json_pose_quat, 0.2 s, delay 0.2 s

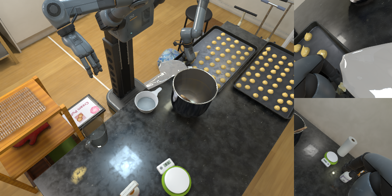R 337 -504 484, 0 0 -100, 100 0 0, 96, tips 17 -13 122, 29 106 124, 6 107 125, -18 107 121. L 406 169 28, -26 3 -97, -96 12 26, 0, tips 16 -42 121, 24 -50 122, 6 -44 70, -13 -40 62. Camera 902 -769 1111, -37 41 -83, 72 69 2
{"right": {"position": [0.337, -0.504, 0.484], "rotation": [0.001, -0.707, -0.707, 0.000], "gripper": 0.096, "thumb": [0.017, -0.013, 0.122], "index": [0.029, 0.106, 0.124], "middle": [0.006, 0.107, 0.125], "ring": [-0.018, 0.107, 0.121]}, "left": {"position": [0.406, 0.169, 0.028], "rotation": [0.088, 0.655, -0.744, -0.098], "gripper": 0.000, "thumb": [0.016, -0.042, 0.121], "index": [0.024, -0.050, 0.122], "middle": [0.006, -0.044, 0.070], "ring": [-0.013, -0.040, 0.062]}}

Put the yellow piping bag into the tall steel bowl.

{"left": {"position": [0.405, 0.170, 0.029], "thumb": [0.019, -0.056, 0.116], "index": [0.023, -0.037, 0.116], "middle": [0.006, -0.044, 0.065], "ring": [-0.013, -0.041, 0.058]}}
